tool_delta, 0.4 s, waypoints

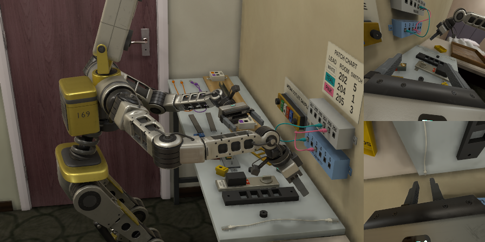R 362 819 1263, 57 82 -2, -13 12 98, 29. L 240 782 1636, 44 15 -88, -89 0 -45, 110. Base. Camera 939, 0 42 91, 100 0 0

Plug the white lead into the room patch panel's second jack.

R480502575501502526500 L500500500 B500500500
